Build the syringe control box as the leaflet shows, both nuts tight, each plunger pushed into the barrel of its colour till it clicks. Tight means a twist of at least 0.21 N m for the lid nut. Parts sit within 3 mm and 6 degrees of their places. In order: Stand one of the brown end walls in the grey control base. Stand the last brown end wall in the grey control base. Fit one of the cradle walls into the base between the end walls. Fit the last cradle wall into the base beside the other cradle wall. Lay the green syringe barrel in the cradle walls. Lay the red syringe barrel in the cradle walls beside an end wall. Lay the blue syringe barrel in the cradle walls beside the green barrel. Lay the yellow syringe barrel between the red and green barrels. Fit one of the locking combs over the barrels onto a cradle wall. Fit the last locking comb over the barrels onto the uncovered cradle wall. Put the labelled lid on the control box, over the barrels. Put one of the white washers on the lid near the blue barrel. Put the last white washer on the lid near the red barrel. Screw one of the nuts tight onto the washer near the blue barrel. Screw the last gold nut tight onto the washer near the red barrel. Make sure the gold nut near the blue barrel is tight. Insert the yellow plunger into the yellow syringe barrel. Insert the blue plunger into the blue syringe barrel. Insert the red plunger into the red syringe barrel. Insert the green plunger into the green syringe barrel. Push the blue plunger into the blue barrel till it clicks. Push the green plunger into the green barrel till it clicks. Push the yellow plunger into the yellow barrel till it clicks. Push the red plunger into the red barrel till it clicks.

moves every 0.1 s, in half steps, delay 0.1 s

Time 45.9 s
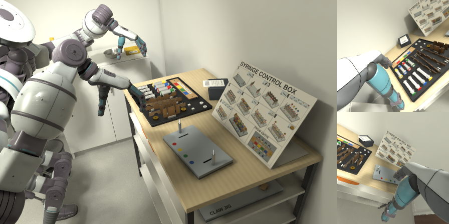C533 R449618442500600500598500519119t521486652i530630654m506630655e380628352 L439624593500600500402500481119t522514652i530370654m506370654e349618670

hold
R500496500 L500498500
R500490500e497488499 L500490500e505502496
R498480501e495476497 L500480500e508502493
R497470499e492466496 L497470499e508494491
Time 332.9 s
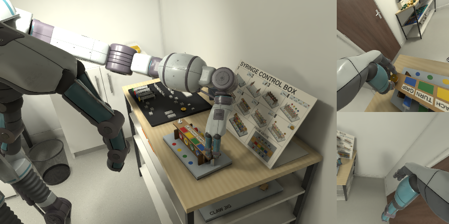C533 R464549310500600501599500487119t521486652i530630654m506630655e360554253 L530658426499600500525500597014t511458651i534419655m508427654e443596502

Lt500505500i500497499m500495499
Lt500504500i500496499
Lt500502500i500497500m501496499
Li500500501
Li500502500
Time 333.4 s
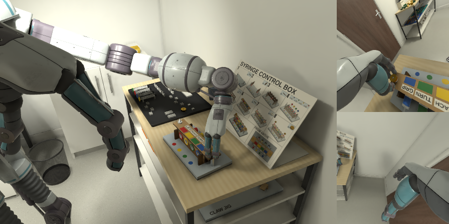C533 R464548310500600501599500487119t521486652i530630654m506630655e360554253 L529658426499600500525500597023t511462651i534416654m508421653e443596503

Lm500501500
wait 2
Lm499502500
hold
L501500502m500502500
Lm500502500
hold
Lm500503500
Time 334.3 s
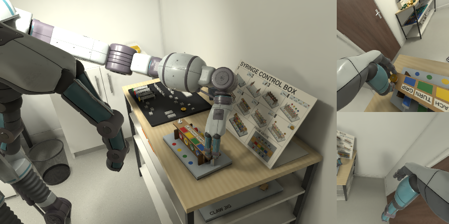C533 R464548310500600501599500487119t521486652i530630654m506630655e360554253 L529658427499600500525500597021t511462651i534418654m508422654e443596503

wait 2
L496500501500496500500m500503499
L493500498500494500500
L495500497500490500500
L497500499500484500500m500502499
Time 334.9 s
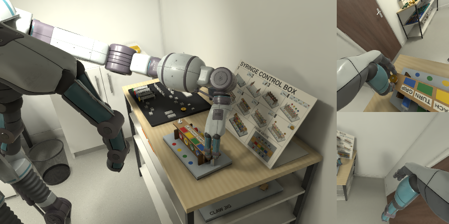C533 R464549310500600501599500487119t521486652i530630654m506630655e360554253 L529658426499600500522500598021t511462651i534418654m508423654e443596504

L499498503500460500500
L497498503500430500500
L496498501498412501500m501501499e440548566
L496496499497408499500e427580533
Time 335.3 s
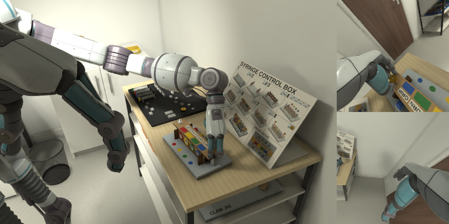C533 R464549310500600501599500487119t521486652i530630654m506630655e360554253 L529658426498600501485499599021t511462651i534418654m508423653e438600512

L497498499497408499500e426592505
L497500499499410498500
L501498502501412497500m499504498e454552496
L501498502501412497500
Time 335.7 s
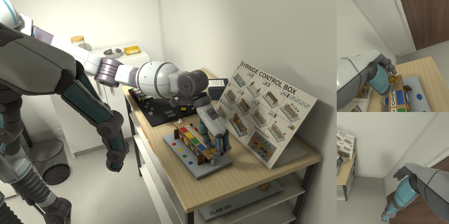C533 R464549310500600501599500487119t521486652i530630654m506630655e360554253 L528658426498600500428499570022t511462651i534418654m510421653e425615515

L497500499499408498500t501499500
L499498496501404497500
L499498496503402497500
L501498496503430497500m500502500
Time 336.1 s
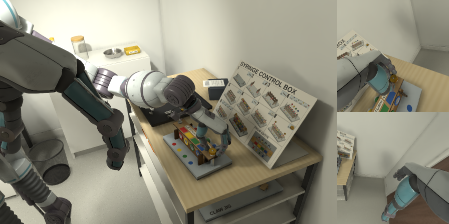C533 R464548310500600500599500487119t521486652i530630654m506630655e360553253 L528658426498600498401499510020t512461651i534418654m509424652e419625507

hold
Lm500500501
L500498500502500499500
Lt510503502i499501500m500497502
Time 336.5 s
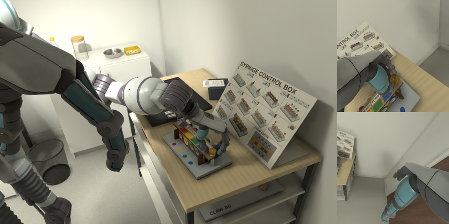C533 R464548310500600501599500487119t521486652i530630654m506630655e360553253 L528658426500600499401500488020t511462651i534418654m509424653e418628499

L499500498i499504500
L499500496500504500500i500505500m500497501
L499502498500506500500i500505500
L500500500500506500500i500505500
